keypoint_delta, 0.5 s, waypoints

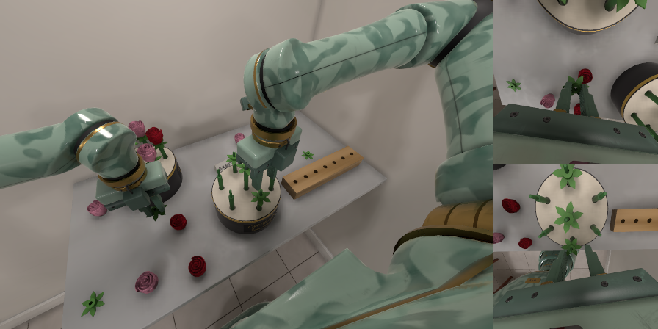R 38 314 233, -2 100 1, 76 1 65, 34. L -214 388 201, 0 100 -1, 90 0 43, 17. Base. Camera 508, 0 76 65, 100 0 0

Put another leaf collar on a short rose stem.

R571538664474496529470496534 L637403566497501495502501508 B500500500
